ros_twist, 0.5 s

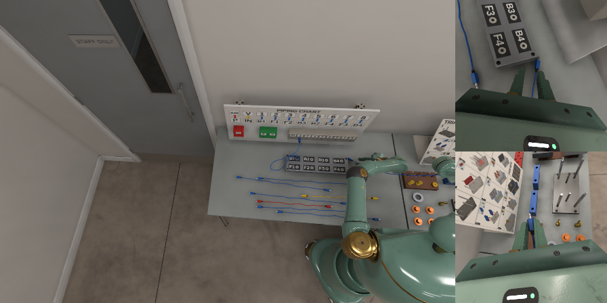R 446 -270 260, 18 -67 -72, -97 -26 0, 13. L 554 76 66, 33 58 -74, 87 -49 1, 25. Base. Camera -46 664 1520, 39 11 -91, 9 -99 -8

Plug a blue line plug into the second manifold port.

right_twist: {linear: {x: 0.000, y: 0.000, z: 0.000}, angular: {x: 0.00, y: 0.00, z: 0.00}}
right_gripper: {position: 0.000}
left_twist: {linear: {x: 0.000, y: 0.000, z: 0.000}, angular: {x: 0.00, y: 0.00, z: 0.00}}
left_gripper: {position: 0.025}
cmd_vel: {linear: {x: 0.000, y: -0.046}, angular: {z: 0.000}}
